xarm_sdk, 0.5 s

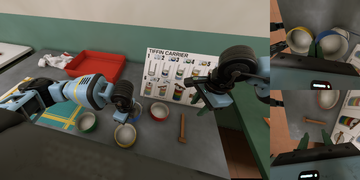R 428 -171 200, -1 0 -100, 94 34 -1, 44. L 364 114 78, 0 1 -100, 98 -17 0, 3. Base. Head 14 50. Camera 160 19 564, 62 16 -77, 24 -97 0
right.set_servo_cartesian([428.5, -171.3, 200.0, -179.5, -0.1, 110.0])
right.set_gripper_position(339)
left.set_servo_cartesian([363.6, 113.6, 78.0, 179.9, -0.5, 80.0])
left.set_gripper_position(22)
base.move(0.0, 0.0, 0.0)
head.move(14.0, 50.0)

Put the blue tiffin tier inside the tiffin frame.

right.set_servo_cartesian([428.5, -171.2, 200.1, -179.5, -0.1, 110.0])
left.set_servo_cartesian([371.9, 112.0, 74.4, 179.6, -0.5, 80.0])
left.set_gripper_position(3)
head.move(13.9, 50.0)
